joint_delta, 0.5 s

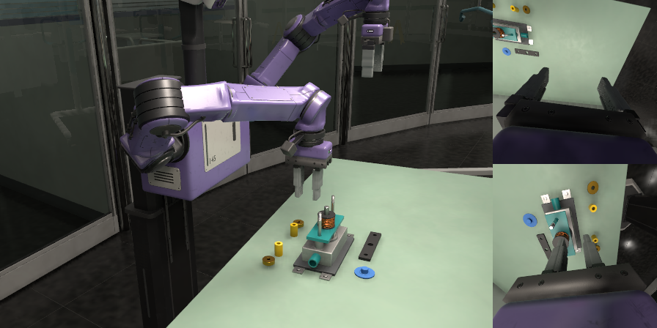R joints 133 39 62 112 -30 -97 -1, 433 -130 164, -1 0 -100, -100 -4 1, 32. L joints 153 35 54 76 9 -139 86, 474 242 393, 0 0 -100, 0 100 0, 94. Torso joints 684. Base. Camera 793 -1079 609, -45 82 -35, 88 47 -3

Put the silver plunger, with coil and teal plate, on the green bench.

R416434503420437551471500 L501500499499502499500500 B500500500
